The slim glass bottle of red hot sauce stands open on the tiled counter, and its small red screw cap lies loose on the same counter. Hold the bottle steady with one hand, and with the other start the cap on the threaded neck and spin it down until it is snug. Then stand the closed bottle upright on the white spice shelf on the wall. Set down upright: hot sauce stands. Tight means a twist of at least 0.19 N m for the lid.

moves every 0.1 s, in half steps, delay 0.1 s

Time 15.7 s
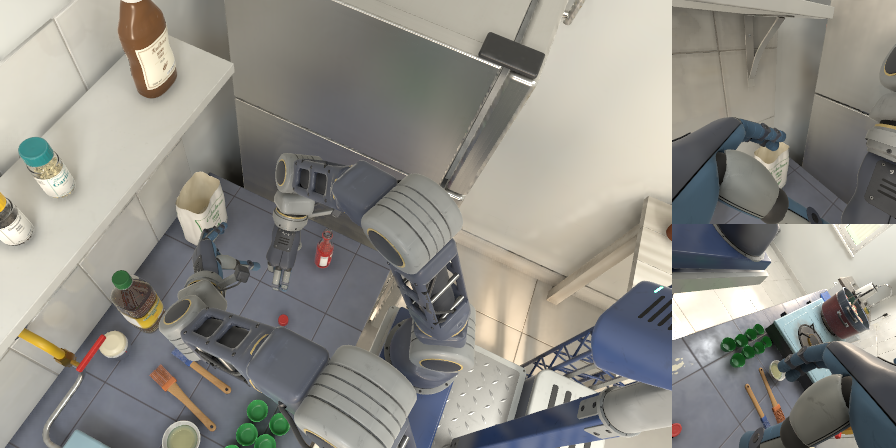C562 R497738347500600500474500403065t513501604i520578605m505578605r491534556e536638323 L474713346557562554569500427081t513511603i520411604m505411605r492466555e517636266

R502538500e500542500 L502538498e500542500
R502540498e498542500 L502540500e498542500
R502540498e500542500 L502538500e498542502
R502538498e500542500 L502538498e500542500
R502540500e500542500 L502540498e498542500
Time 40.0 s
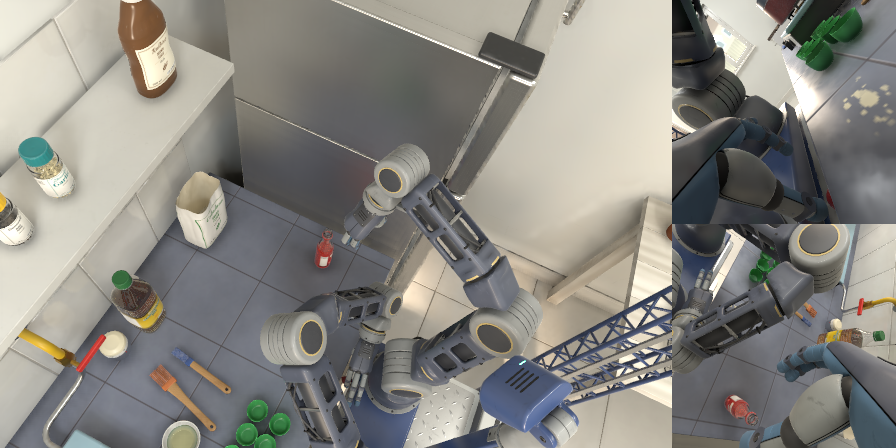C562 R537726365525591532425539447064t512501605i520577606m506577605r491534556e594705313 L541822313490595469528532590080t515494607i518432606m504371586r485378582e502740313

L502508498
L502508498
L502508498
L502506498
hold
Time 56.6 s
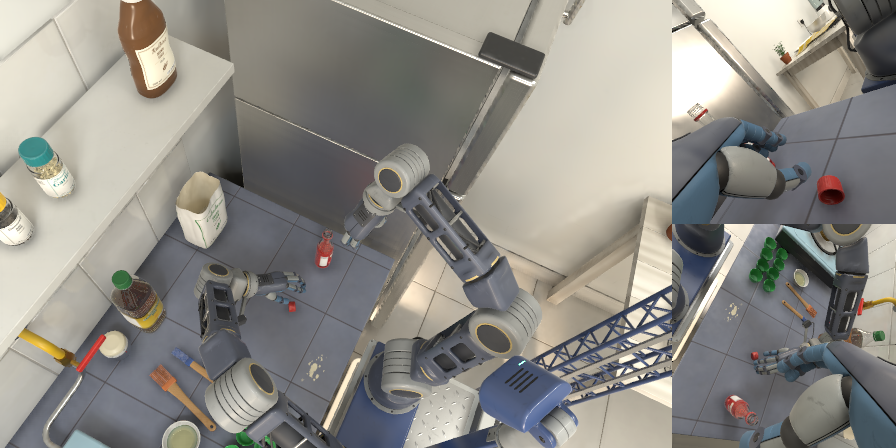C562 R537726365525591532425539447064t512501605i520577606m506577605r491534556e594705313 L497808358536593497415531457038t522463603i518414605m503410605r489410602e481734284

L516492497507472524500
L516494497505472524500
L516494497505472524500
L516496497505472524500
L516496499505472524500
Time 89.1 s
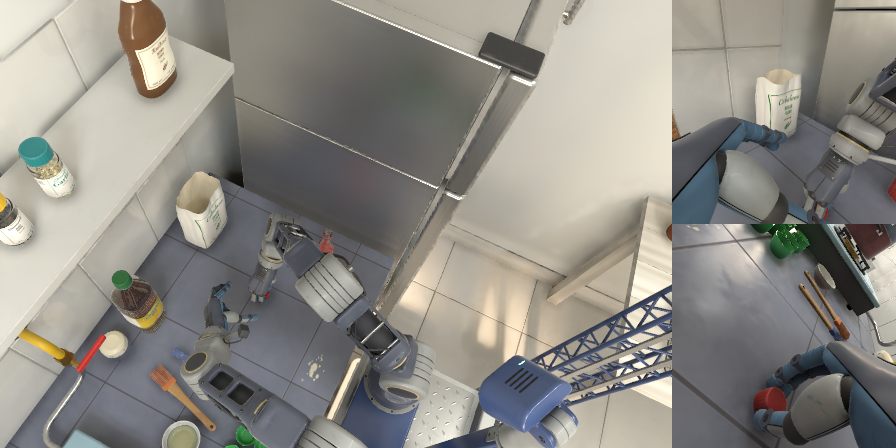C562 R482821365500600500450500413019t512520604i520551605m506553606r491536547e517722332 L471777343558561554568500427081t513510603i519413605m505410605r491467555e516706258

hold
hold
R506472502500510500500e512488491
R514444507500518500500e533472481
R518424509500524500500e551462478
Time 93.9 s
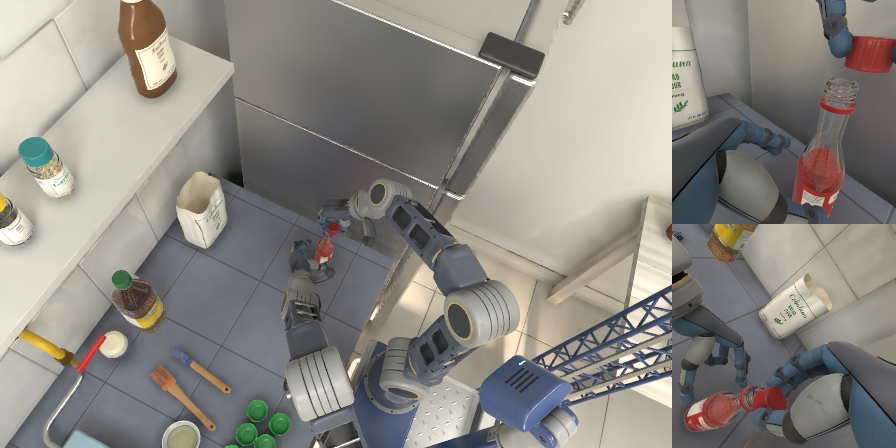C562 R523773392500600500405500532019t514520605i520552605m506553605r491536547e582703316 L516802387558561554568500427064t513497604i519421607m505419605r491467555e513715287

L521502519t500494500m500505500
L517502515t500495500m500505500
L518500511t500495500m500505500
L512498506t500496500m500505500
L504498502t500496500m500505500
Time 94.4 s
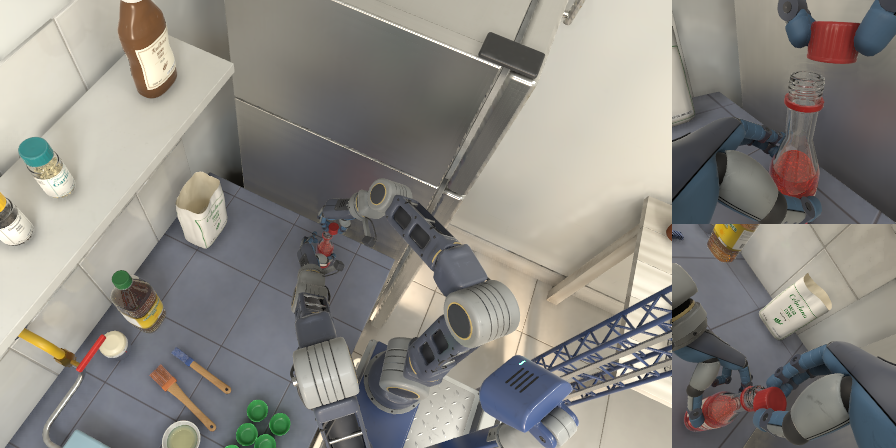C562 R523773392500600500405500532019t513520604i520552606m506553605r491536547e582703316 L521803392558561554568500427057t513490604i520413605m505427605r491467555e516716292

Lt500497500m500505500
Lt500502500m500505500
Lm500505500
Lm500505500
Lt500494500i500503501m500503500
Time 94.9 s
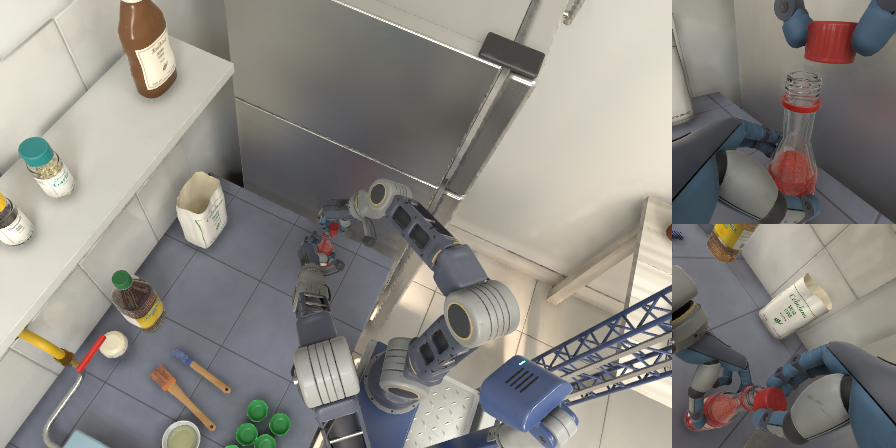C562 R523773392500600500405500532019t513520604i520552606m506553605r491536547e582703316 L521803392558561554568500427053t513489604i520413605m505433605r491467555e516716292

Lt501481497i500509502m500507498r500499498
Lt502471493i499515503m500512496r500500497
Lt502473492i499513502m500514495
Lt501475493i500511501m500519494r500500498
L502500500t500479494m500522494r500500498
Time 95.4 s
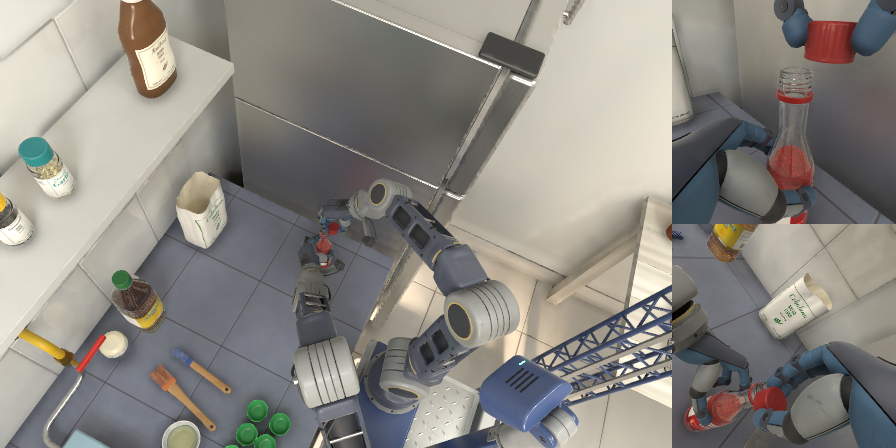C562 R523773392500600500405500532019t513520604i520552606m506553605r491536547e582703316 L521803392558561554568500427039t514481603i519427608m505430605r491466552e516716292

L502502500t500478494i500505500m499524493r500500498
Lt500477493m499523493r500500498
L502502498
Li500502499r500499498
hold
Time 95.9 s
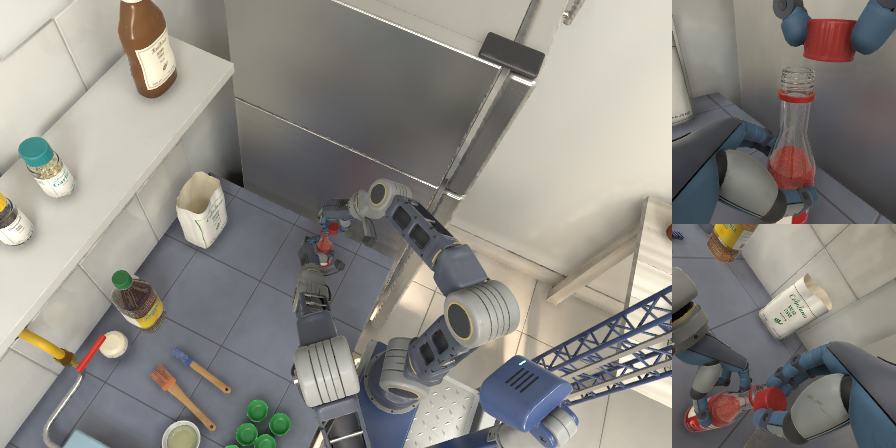C562 R523773392500600500405500532019t513520604i520552606m506553605r491536547e582703316 L521803392557561554568500427038t515482604i519430608m505432605r491466550e516717293

hold
Lt498476492i500501500r500499498
R498500500
R494500502
R492500504
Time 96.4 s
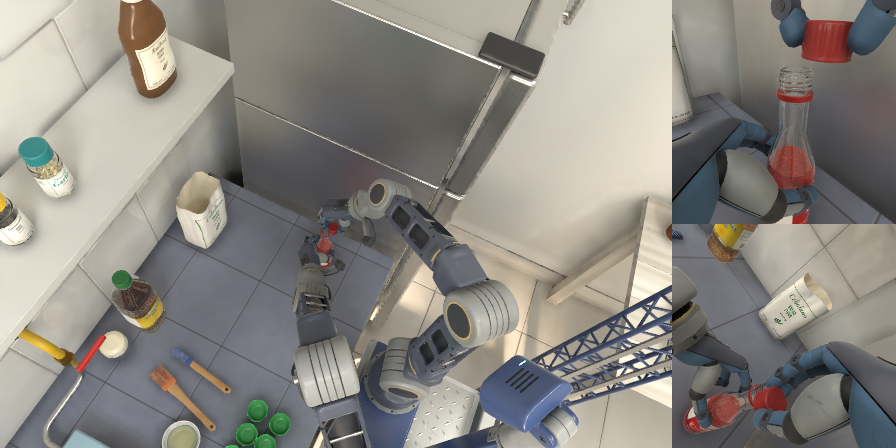C562 R523773392500600500405500532019t513520604i520552606m506553605r491536547e582703316 L521803392557561554568500427038t515482604i519430607m505432605r491465547e516717293

R492502504
R492502504 Lt497476492r500499500
R492502504
R492500504
R492500504
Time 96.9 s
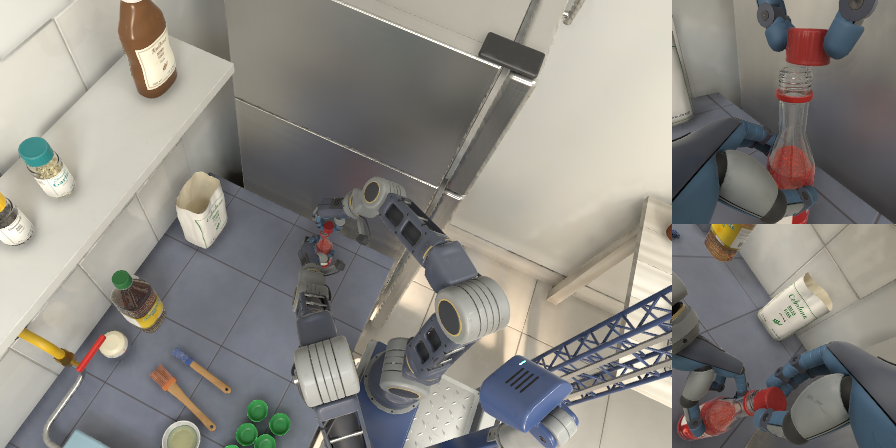C562 R520774393500600500405500532019t513520604i520552606m506553605r491536547e578703317 L521803392557561554568500427038t515482604i519430607m505432605r491464547e516717293

R494502502 Lt496476492
R498504500
R500506500
R500508500
R502510498 L500504498
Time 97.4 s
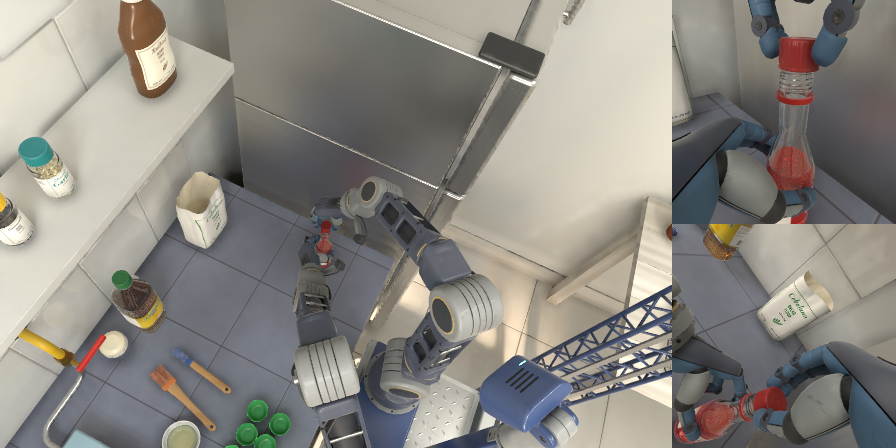C562 R519775394500600500405500532019t513520604i520552606m506553605r491536547e575702318 L521803392557561554568500427038t513482604i519430607m505432605r491464547e516717293

R502510498
R502496498t501526491i498488495m499486493 L502498498500500500500
hold
hold
Ri498489496
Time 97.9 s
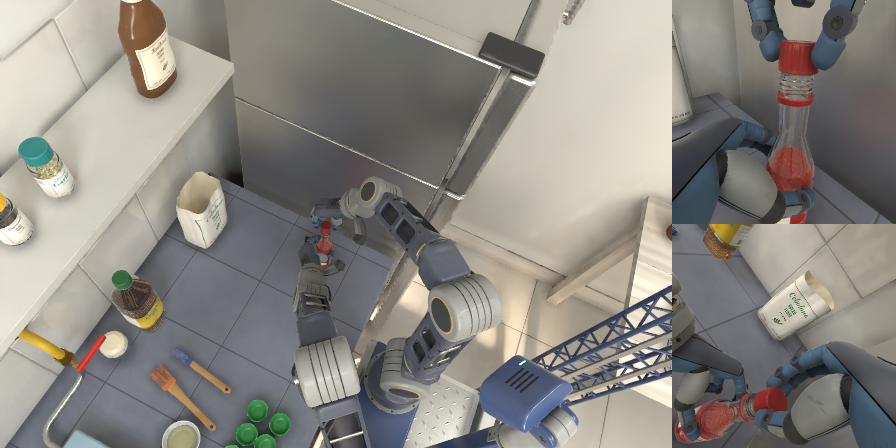C562 R519776394500600500405500532019t512520604i520551605m506553605r491536547e575702318 L521803392558561554568501427038t512482604i519431607m505432605r491464547e516717293

hold
hold
R502494498
R502492496t504526491
R504492492 L502500498502500502500
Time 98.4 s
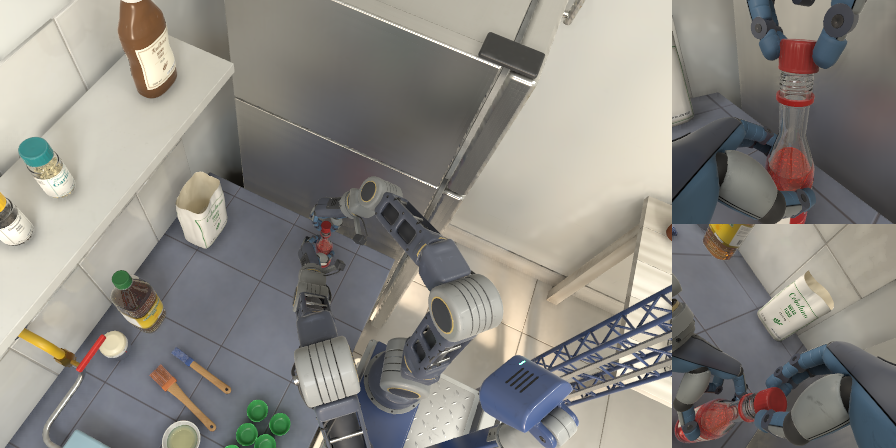C562 R519775394500600500405500532019t511520604i521551605m507554605r491536547e575702318 L521803392558561554568500427038t512482604i519431607m505432605r491464547e516717292

R506494490 L502500496504500504500
R506496490 L504500496
R506498490 L502500496502500502500
hold
R502500496
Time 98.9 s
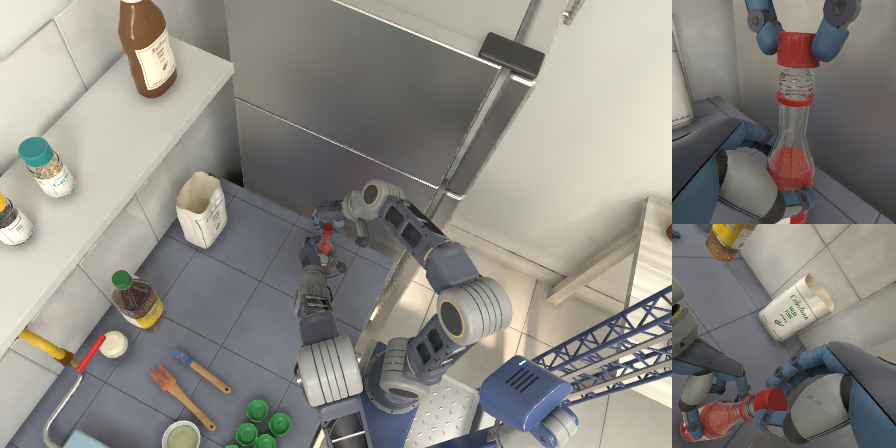C562 R520774392500600500405500532019t512520604i521551605m507553605r491536547e579703317 L522803392556561555568504427038t512482604i519431607m505432605r491464547e517716293

hold
hold
hold
R502500500
R500504500
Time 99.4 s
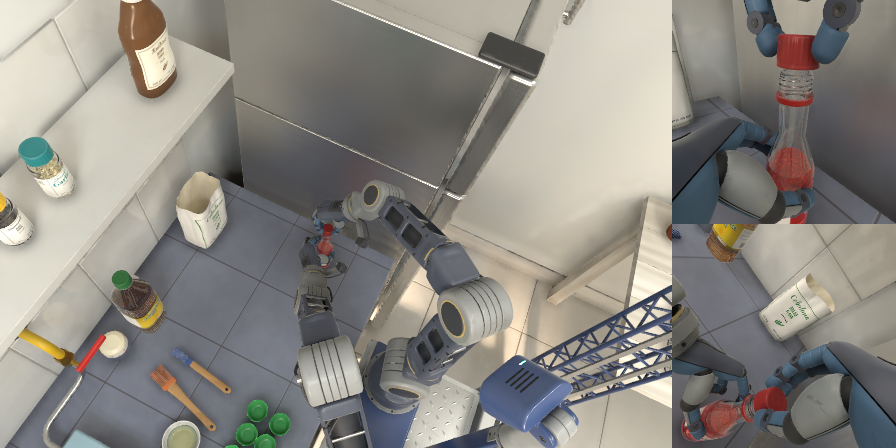C562 R520775392500600500405500532019t512520604i521551605m507553605r491536547e579703317 L522803392556561555568504427038t512482604i519431607m505432605r491464547e517716293

R500508500
R502508498
R502508498t504526491
R502510498
R502510498
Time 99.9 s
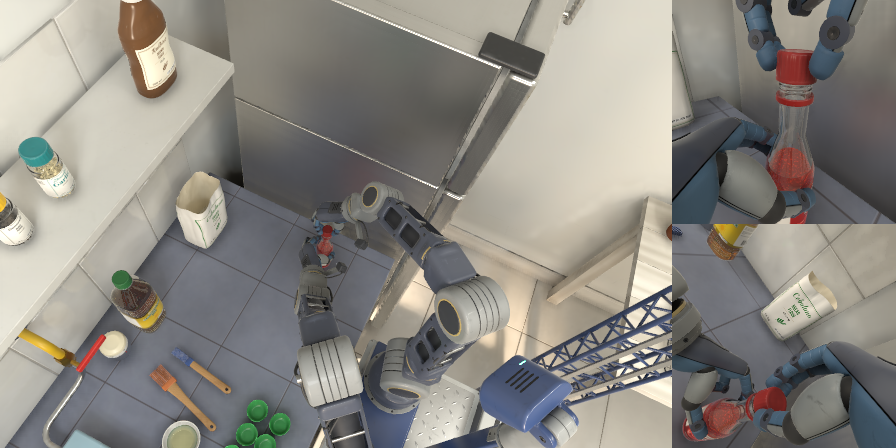C562 R520777392500600500405500532019t513520605i521551605m506553605r491536547e578703317 L522803392556561555568504427038t512482604i519431607m505432605r491464547e517716293

R502508498
R500506498
Rt503528490
Rt503530488i497488495m498485493
R502498498 L502498498
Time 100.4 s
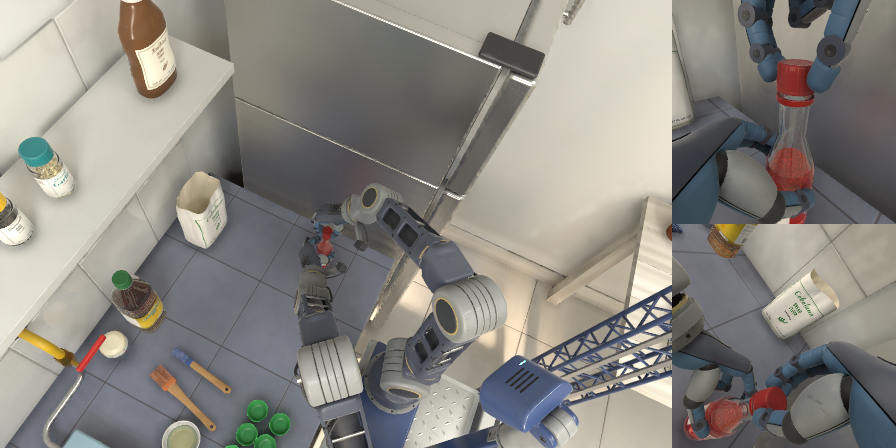C562 R520779392500600500405500532019t514520605i521551605m506553605r491536547e576702318 L521803392556561556568504427038t512482604i519431607m505432605r491464547e517716293

hold
hold
hold
Lt500476493i499501500
hold
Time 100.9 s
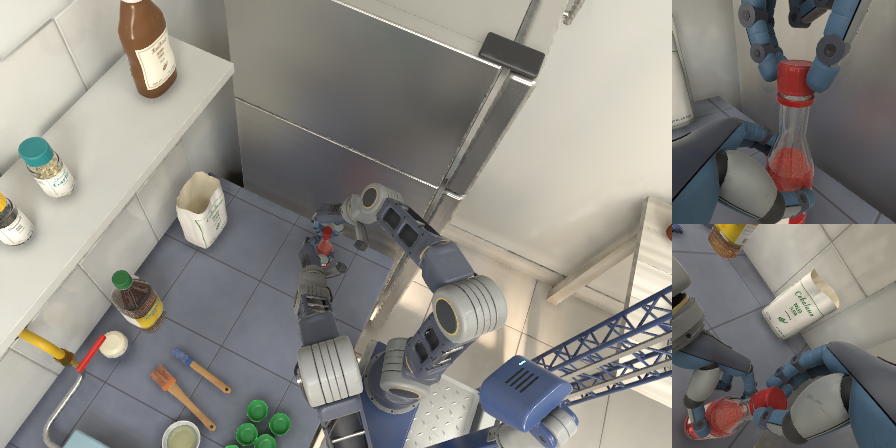C562 R520779392500600500405500531018t514521604i520551605m505553605r491536547e577703318 L522803392556561555568503427038t512482604i519431607m505432605r491464547e517716293

R500498498500508500500
R500500500500532500500
R502500500500552500500
R504500500500560500500
R502500500502560500500
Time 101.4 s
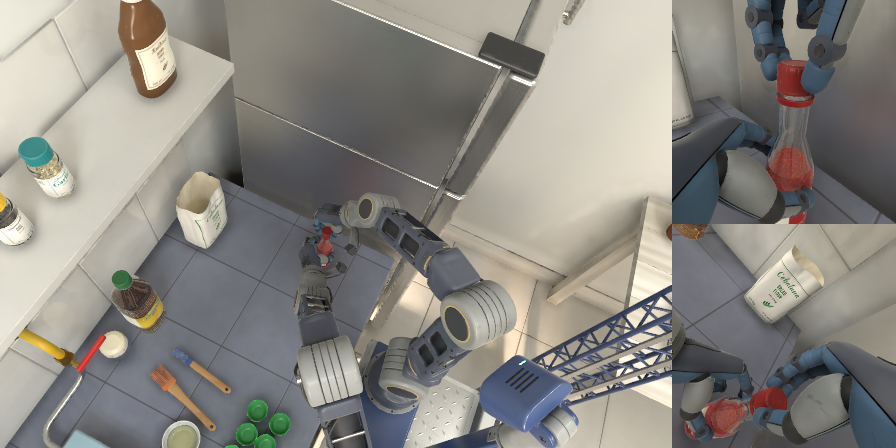C562 R520779392500600500417500556018t514521604i520551605m505553605r491536547e580703315 L522803391556561555568503427038t512482604i518430607m505432605r491464547e517716293

R502498500502560500500
R502500500500560500500t501529488i498487495
R502500500500558502500
R502500500500556502500
R502500500500558500500
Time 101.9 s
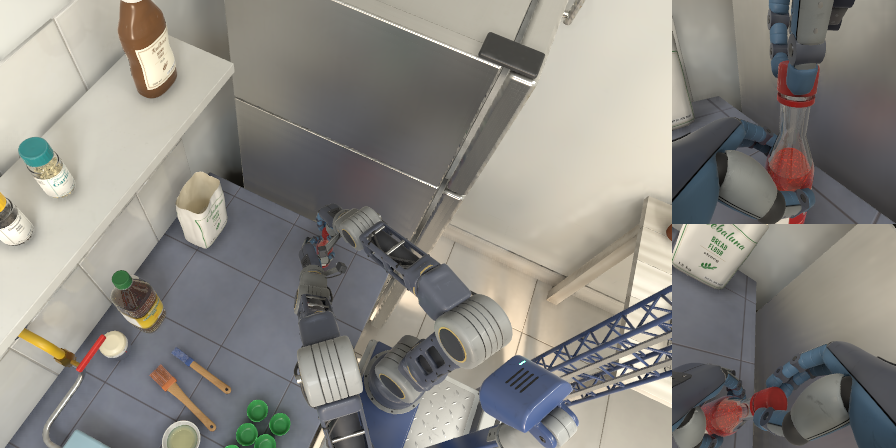C562 R520779392500600500458500591018t513521604i521551605m505553605r491536547e577702308 L522803391556561555568503427038t512482604i518430607m505432605r491464547e517716293

R502500500500562500500
R504500500500570500500
R504500498500580500500
R504500498500588502500
R504500498500594502500
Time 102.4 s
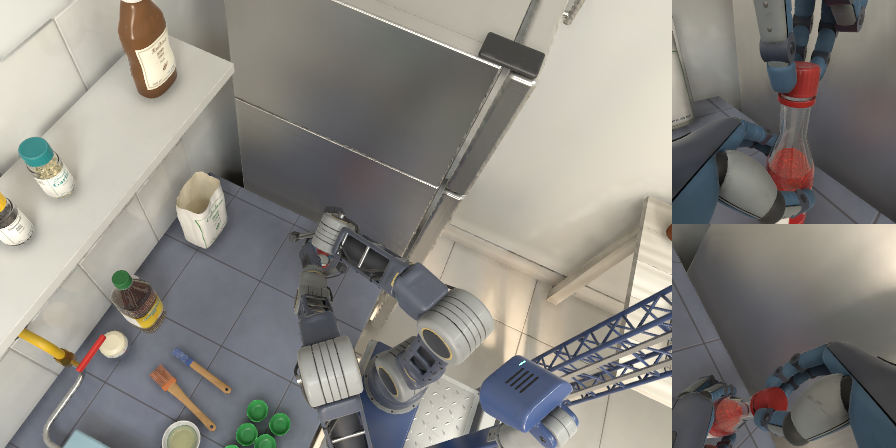C562 R521779393500600500522500598018t513521604i521551605m505553605r491536547e569702309 L522803391556561555568503427039t512482604i518430607m505432605r491464547e517716293

R504500498500598500500
R502500498500598500500
R502500496500594500500
R504500496500582500500
R502500496500564500500
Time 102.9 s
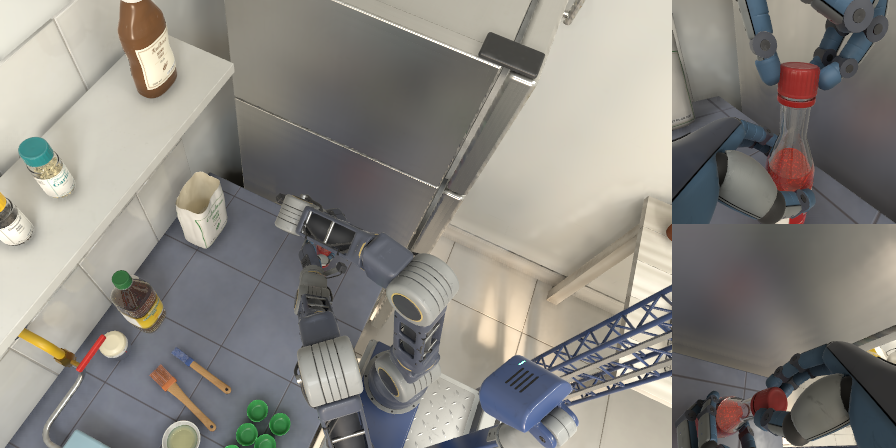C562 R521779393500600501589499545018t513521604i521551605m505553605r491536547e557704326 L522803391556561555568503427039t512482604i518430607m505432605r491464547e517716293

R502500498500534500500 Lt501476492m500523492
hold
hold
Rt502520494i498492497m500489496
Rt500505499i499498499m500497499
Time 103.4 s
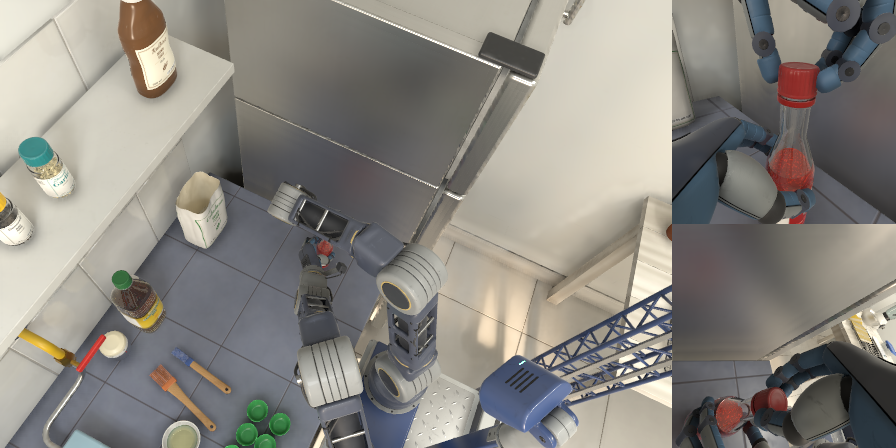C562 R521779392501600501597499524018t513521604i521551605m505553605r491536547e553706332 L522803391556561555568503427039t512482604i518431607m505432605r491464547e517716293

Rt500499500i500502500m500501500
R502498498500494502500t500497500i500503500m500504500
R500498498500476502500t500495500i500508500m500507500r500500501
R500500500500452500500t500494500i500511500m500509500r500499504
R500498500500430500500t500496500i499509500m500506500r500497505
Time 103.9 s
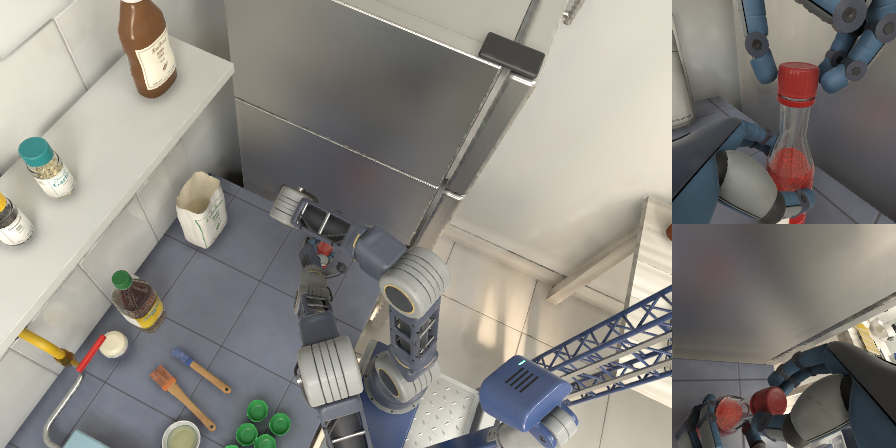C562 R521779393500600500591500542032t513515604i521559605m506560605r491536548e556705328 L522803391556561555568503427038t512482604i518430607m505432605r491464547e517716293

R500496500500414500500t500501500i499504500r500498506
R498498498500404500500t500502500
R498498498500402500500r500500503
R498498498500404500500r500500502
R500498500500406500500
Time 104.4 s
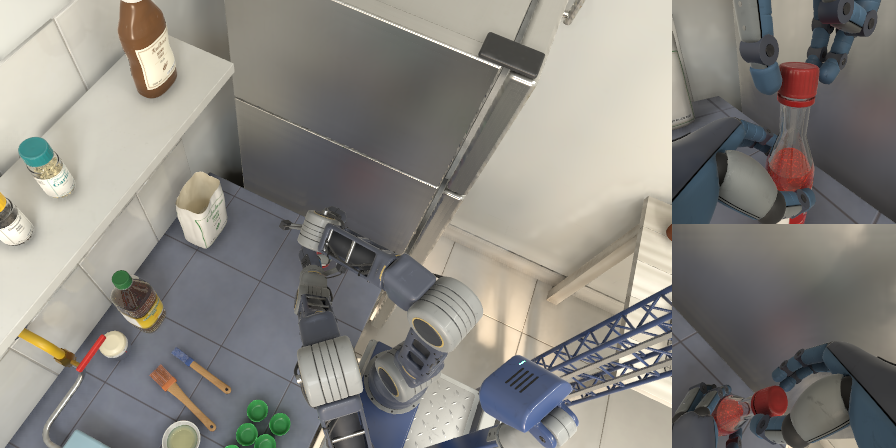C562 R521779393500600500535500594035t513515604i520563605m506563605r491534554e565702315 L522803391556561555568503427038t512482604i518430607m505432605r491464547e517716293

R500498498500414502500
R498496498500422502500
R498498498502430500500
R500498498502438500500e532500509
R500498498500444500500
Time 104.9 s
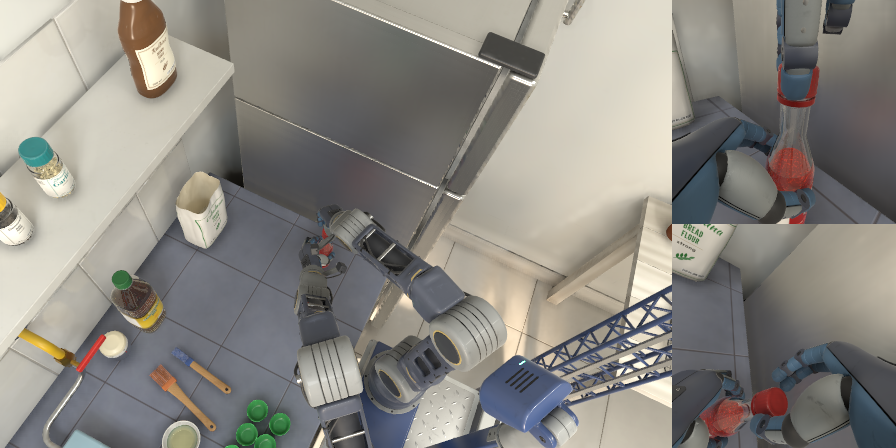C562 R520779392500600500462500593035t513515604i520563605m506563605r491534555e574702307 L522803391556561555568503427038t512482604i518430607m505432605r491464547e517716293

R500498498500444500500 Lt502476493i500502500
R502498498500442500500
R502498496500440500500
R502498496502438498500
R502500498500434498500
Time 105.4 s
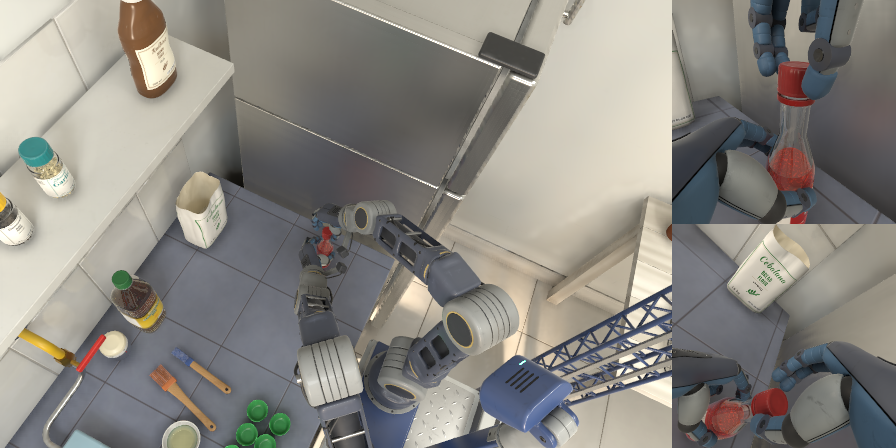C562 R520779392500600500420500560035t513515604i520563605m506563605r491534555e581703313 L522803391556561555568503427038t513482604i519431607m505432605r491464547e517716293

R502498498500442500500
R502496498502468502500
hold
hold
hold
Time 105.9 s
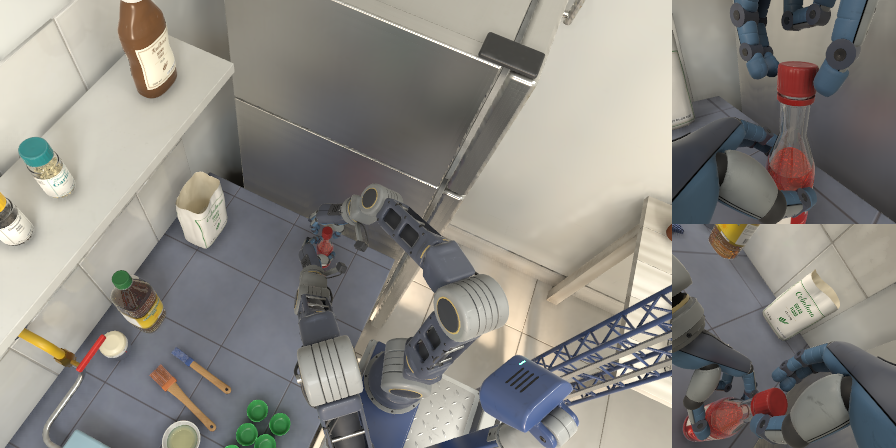C562 R520779392500600500405500531035t513515604i520563605m506563605r491534555e577702318 L522803391556561555568503427038t513483604i519431607m505432605r491464547e517716293

Rt500505500i500496500m500495500
Lt499475493i500501500
R502498498500502500500i500496500m500495500
Rt500499500i500496500m500495500
Ri500496500m500495500
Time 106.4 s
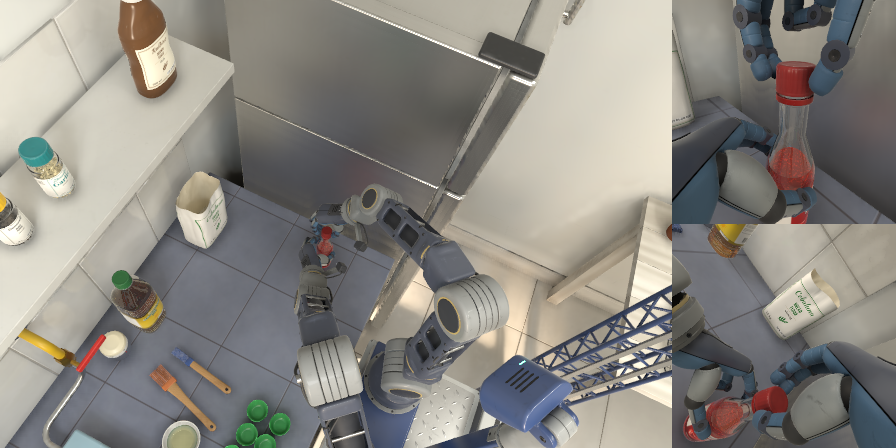C562 R520779392500600500405500532027t513519604i520559605m505558605r491534555e577702318 L522803391556561555568503427038t513482604i519431607m505432605r491464547e517716293

Ri500496500m500495500
R502498500500502500500i500496500m500494500
R502498500500506500500i500496500m500500499
R502500498500524500500i500496500m500501499
R502500498500544500500i500496500
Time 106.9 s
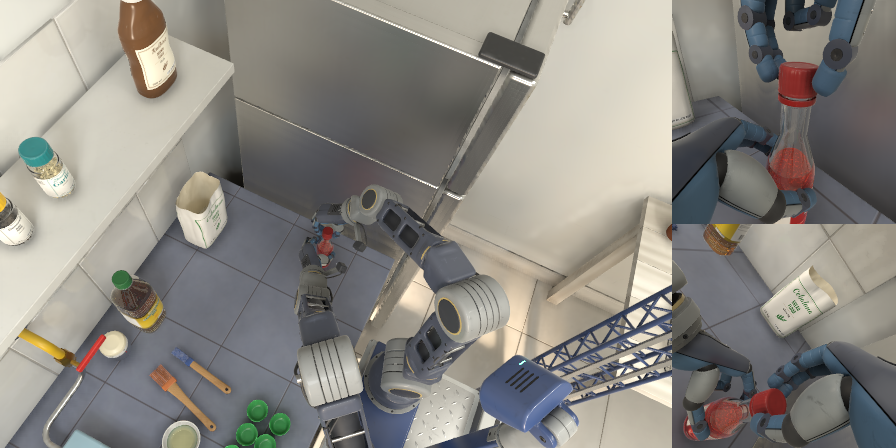C562 R520779392500600500407500536024t513516605i520553605m506554605r491534555e578702318 L522803391556561555568503427038t513482604i519431607m505432605r491464547e517716293

R502498500500558500500
R502498500500562500500t501511498i499497499m499495499r500500499
R502498500500560500500t501516497i499495498m499493498r500500497
R502498500500558502500
R502498500500558502500t501516496i499494498m500491496
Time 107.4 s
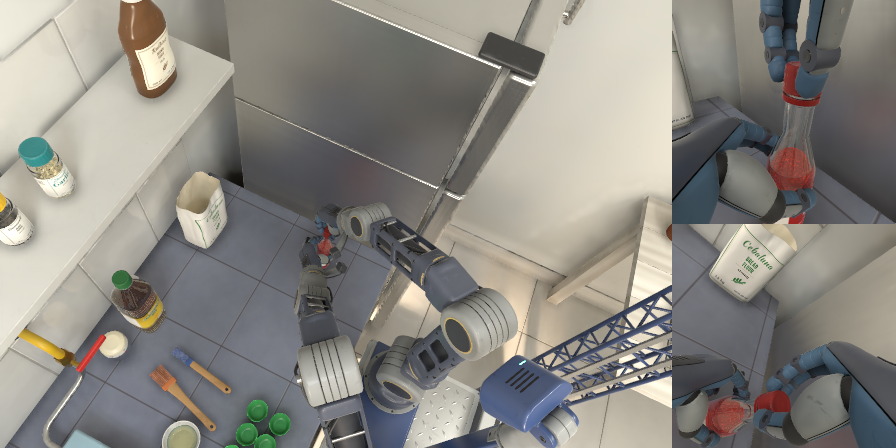C562 R520779392500600500438500578018t513521604i519549605m505555605r491534553e580702311 L522803391556561555568504427039t513483604i519431607m505432605r491464547e517716293

R502498500500558500500t501518495i499493497m500489495r500500498
R502498500500560500500t502518494m500488495r500500498
R502498500500566500500t502521494i499491497m499486495r500500498
R502500498500570500500t502521493m499486494r500500498
R502498498502574500500t502522493m499485494r500501498
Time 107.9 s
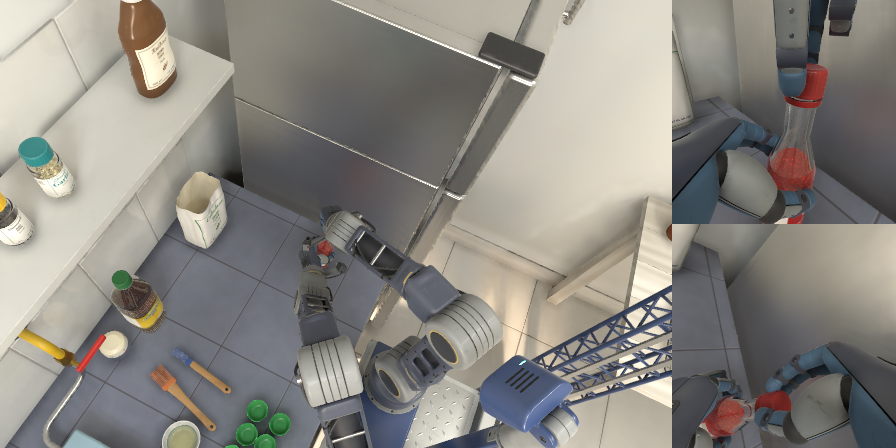C562 R520779393500600500491500600016t513522604i520547604m505554605r491534550e573702307 L522803391556561555568504427039t512483604i519431607m505432605r491464547e517716293

R504498500502572500500t502523492i498492497m500484493r500501498
R504498500500562502500t502526490i498491496m499483492r500501498
R502498498500552502500t503527490m499483492
R502500496500546500500r500501499
R502500498500542500500i498491496m500482492r500501499
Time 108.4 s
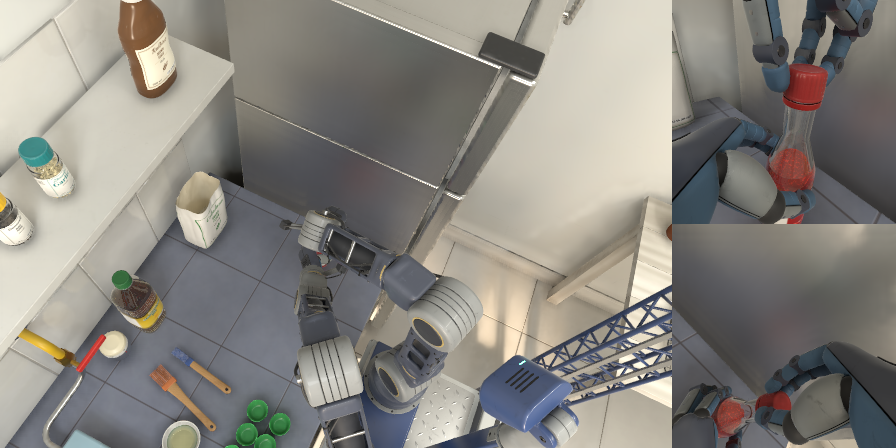C562 R521779393500600500547500588015t513522604i520546604m504554605r491535548e565702315 L522803391556561556568504427039t511483604i519431607m506432605r491464547e517716293

R502498498500532500500
R502498498500520500500
R502500498500516500500t501528489i498490496m502480490 Lt503475492
R502498498500514500500
R502498498500514500500
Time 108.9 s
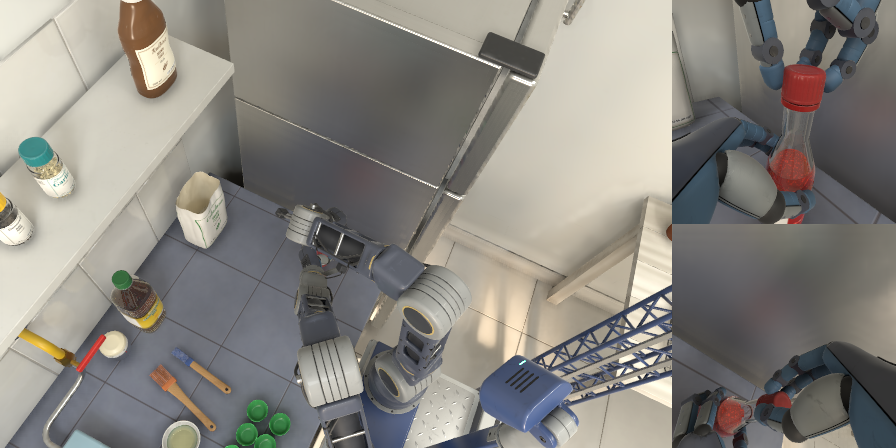C562 R521779393500600500568500574012t515524604i520544603m502554606r491536547e561703320 L522803391556561556568504427039t512483604i519431607m506432605r491464547e517716293

R502500498500514500500t499527489i497492497m502479490
R502500498500516500500 Li500502500m499521493
R502498498500516500500
R502500498500514502500
R502500498500514502500
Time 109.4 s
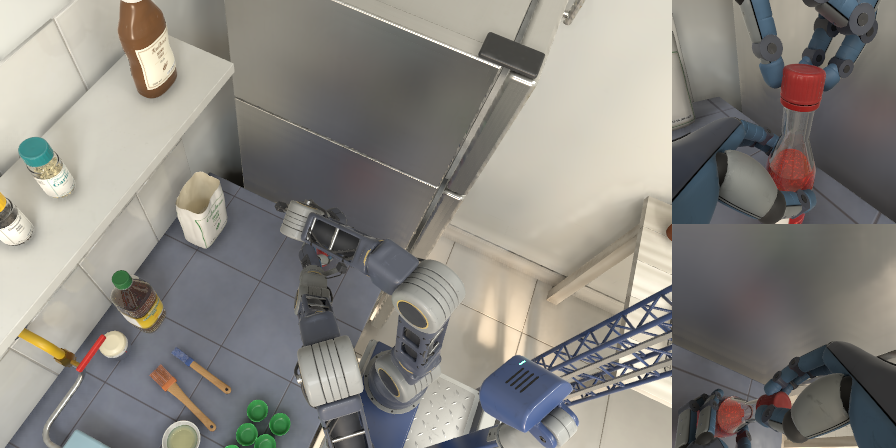C562 R521779393500600500577500564013t513524604i519544604m506554606r491536547e559703323 L522803391556561556568504427038t512483604i519432607m506432605r491464547e517716293

R502500498500516500500t500524490i499494497m498480490
R502500498500514500500t501527489i498493497m498479489
R502500498500514500500
R502500498500514500500t503528489i498494498
R502500498500514500500
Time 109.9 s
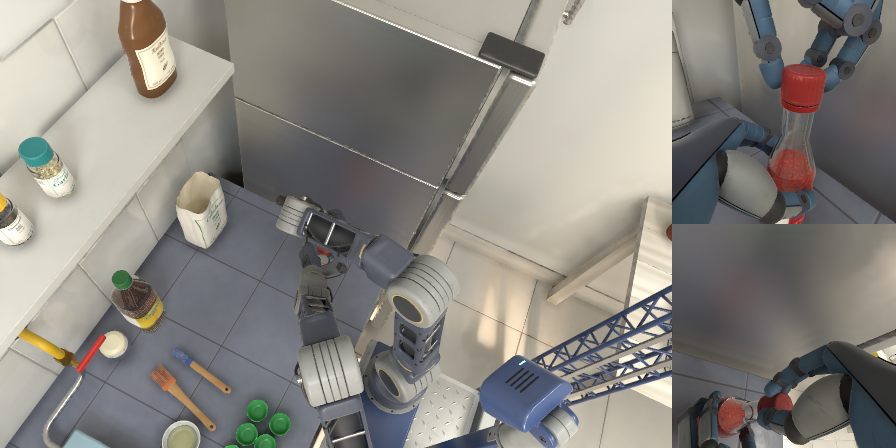C562 R521779393500600500586500552013t510523604i519543604m507554606r491536547e557704326 L522803391556561556568504427038t512483604i519432607m506433605r491464547e518716293

R502500498500516500500 Lt503474492
R502500496500516500500
R502500498500516502500t506528489i499496498m497478488
R502500498500526502500
R502500498498532500500
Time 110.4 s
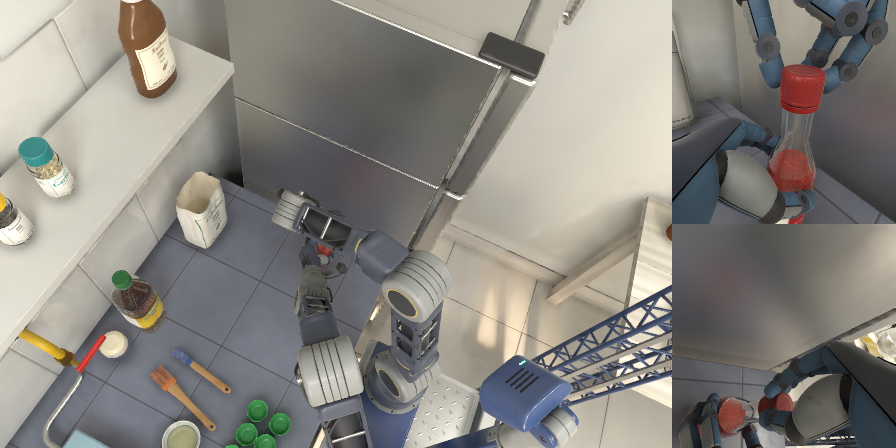C562 R521779393500600501592500539012t508523604i519542604m508555606r491536547e555705328 L522803391556561556568504427038t512483604i519432607m507432605r491464547e517716293

R502500498498520500500t509528489 Lt505474492
hold
Rt511528489i500498499m495477488
Rt505527489i500497499m495476487
Rt499515494i500499500m497485493
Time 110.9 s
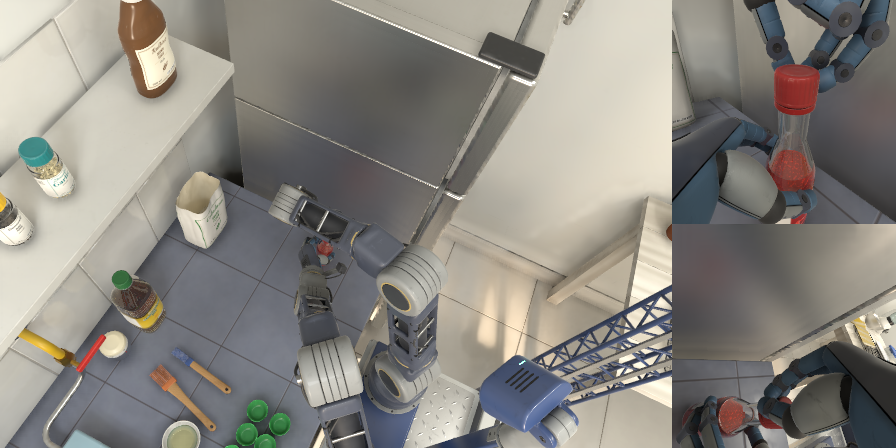C562 R521780392500600500596500527000t517535601i519543603m506543601r491536547e553706331 L521803391556561556568504427038t514483604i519432607m506433605r491464547e517716293

Rt497494502i499496499m502511506
R500496498t497480504i500506499m503521508r500499502
Rt497477504i500514500m503525507r500499504 Lt499475492
R500498498502492500500t498481503i501517501m500519503r500499505
R500498498502470500500t498485501m499510501r500499505 L502498500
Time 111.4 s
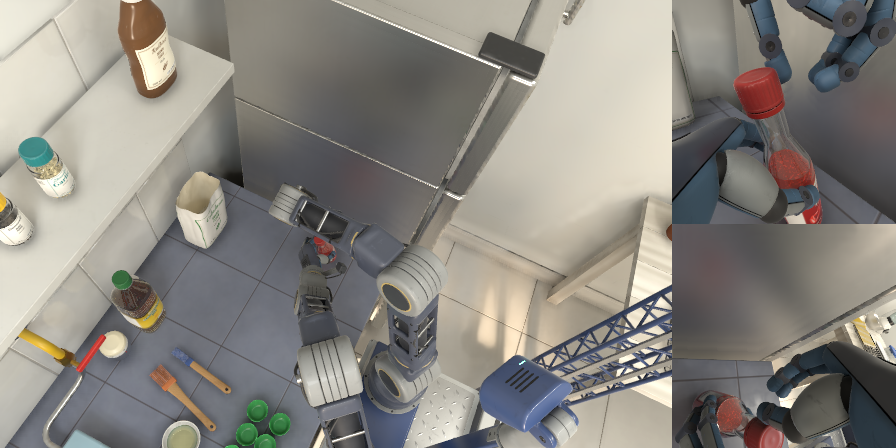C562 R521780392500600500596500530025t513520604i520556605m507559605r491535550e554706330 L521803391556561556568503427037t516483604i519432607m505433605r491464547e517716293

R500498500500444500500t499490501i500506501m498504501r500499504
R500500500500418500500t498492500r500499503
R500498500500400500500t498495500
R500498498500396500500t497498500r500500501
R498498498500408500500t498499500r500500501 Lt499476493
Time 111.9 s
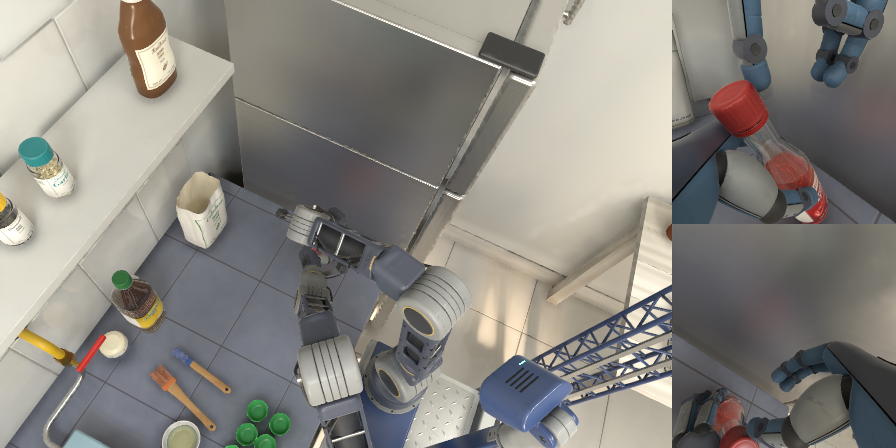C562 R521780393500600500557500582039t513511604i520562606m505563606r491534555e562703320 L522803391556561556568504427037t515483604i519433607m505432605r491464547e517716293

R500498498502446500500t499501500
R502498498502482500500t500502500
Rt500503501
Rt501503501
Rt501505500i500494500m500494500
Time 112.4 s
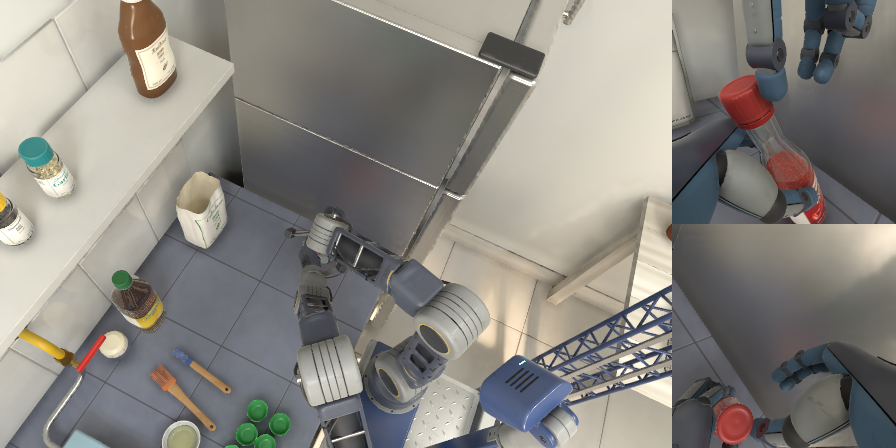C562 R521780393500600501526499597037t511513605i520562606m505563606r491534555e568702312 L522803392556561556568503427037t514483604i519433607m505432605r491464547e517716293

Rt501507500
Rt501507500i500494500m500494500
R500498498498502500500t501506500i500493500m500494500
Rt501506500i500493500m500494500 Lt498475492
R502498500500502500500t501506500i500493500m500494500
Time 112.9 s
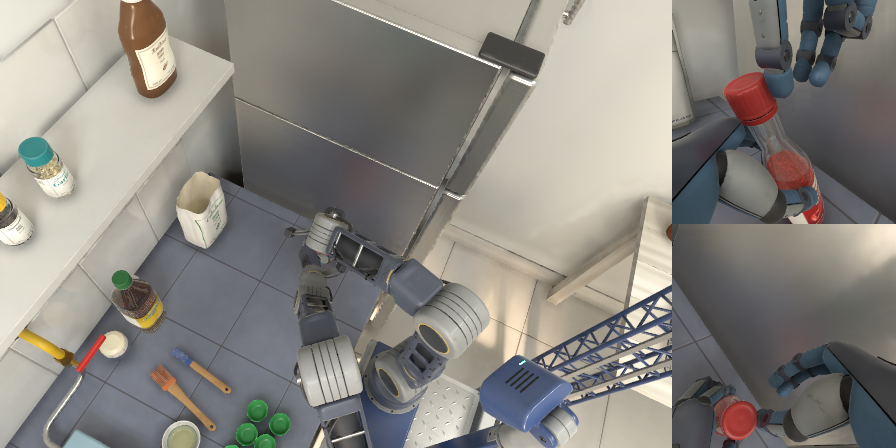C562 R521780392500600500527500596020t512522605i520554606m505555606r491534555e568702312 L521803392556561555568503427037t514482604i519432607m505432605r491464547e517716293

Rt500506499i500493499m500494499
Rt500506499i500493499m500494499
R500498498500504500500t500506500i500494500m500494500
R502498498500518500500t500504500i500495500m500495500
R502498498502532500500t500504500m500495500
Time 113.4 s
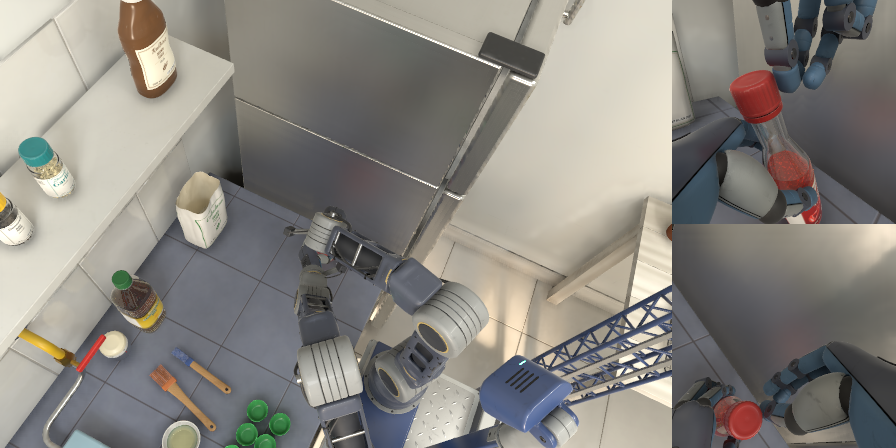C562 R521779393500600500530500595002t513530605i520545606m505546605r491534555e568702312 L522803392556561556568504427037t514482604i519432607m505432605r491464547e517716293

R502500498502540500500t500505500
R502498498500546502500t500505500
R504498498500548502500t500502500 Lt497476492i501501500
R502498498500548500500t501509496i499495498m499495497r500500499
R502500498500548500500t501508497m499495498r500500497
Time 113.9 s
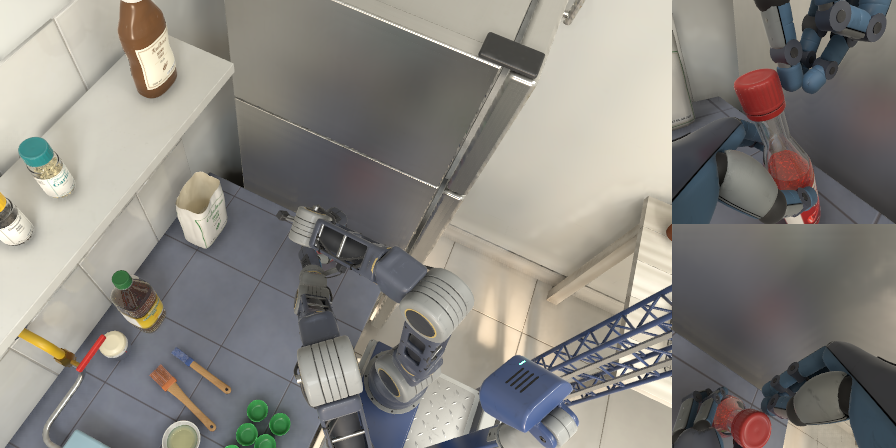C562 R521779393500600501566500575000t513534605i520542606m505542605r491534555e562703319 L521803392556561556568504427037t514482604i519432607m506432605r491464547e517716293

R502500498500542500500t500504498i499498499m500498499
R502498500500524500500t500503499
Rr500500498
R502498498r500501498
hold
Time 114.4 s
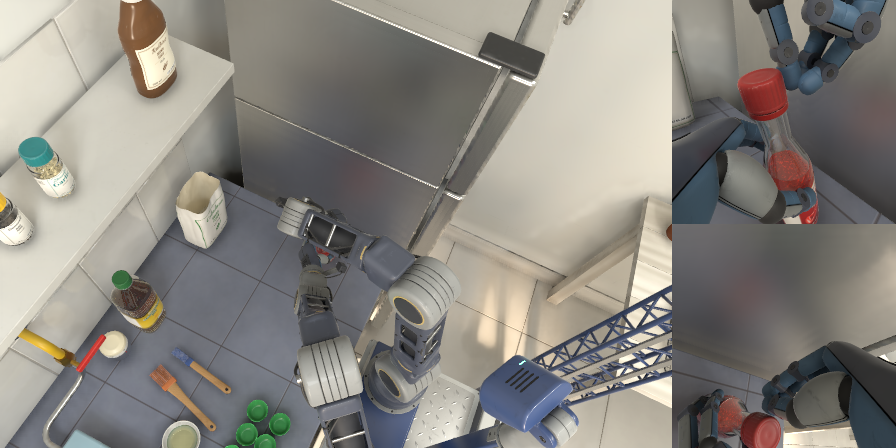C562 R521780393500600500582500557000t513535604i520542605m505541605r491534552e558704325 L521803392556561556568504427037t513482604i520432607m506432605r491464547e517716293

hold
R502496500
R504486502 L502502498
R506474504 L502504498
R508468504
